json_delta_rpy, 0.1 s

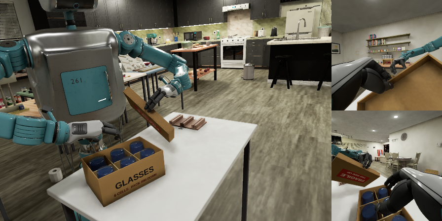R 462 -73 190, -42 60 -68, 65 72 23, 56, tips 15 11 125, 21 82 125, 4 82 126. L 414 131 224, -16 -78 -60, -73 50 -46, 0, tips 15 -39 124, 22 -51 125, 5 -55 125. Base. Camera 1121 -294 498, -77 55 -33, 60 79 -8

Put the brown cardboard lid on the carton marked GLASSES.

{"right": {"position": {"x": -2.7, "y": -2.8, "z": 3.2}, "rotation": {"roll": 2.1, "pitch": 5.4, "yaw": -1.2}}, "left": {"position": {"x": 3.5, "y": -4.6, "z": 14.7}, "rotation": {"roll": -4.9, "pitch": 2.4, "yaw": 1.9}}}
